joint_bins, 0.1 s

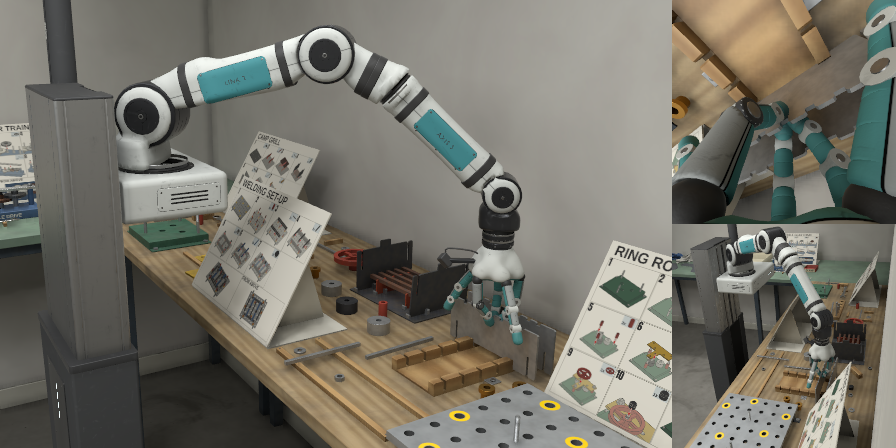R joints 38 65 68 0 47 -39, 581 -410 86, 0 0 -100, 100 0 0, 0, tips 0 -6 145, 96 -31 142, 5 7 147, -6 7 147, -99 -32 141. Torso joints 865. Base. Camera -383 -1405 654, 50 82 -27, 85 -52 1

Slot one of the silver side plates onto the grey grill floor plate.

128 128 128 128 128 128 50 128 128 128 127 128 128 128 128 128 128 128 128 128 128 128 128 128 128 128
